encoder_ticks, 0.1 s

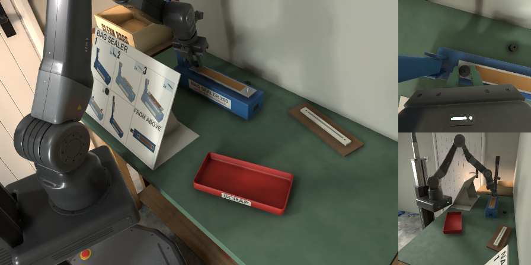R joints -36 44 87 0 29 0, 570 287 103, 28 20 -94, 58 -81 0, 27. Torso joints 482. Base. Camera 144 -604 736, 29 64 -71, 87 -48 -7
1642,2549,3033,2048,2380,2049,27,482,0,0,2048

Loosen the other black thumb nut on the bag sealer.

1677,2553,2992,2199,2442,1683,21,482,0,0,2048
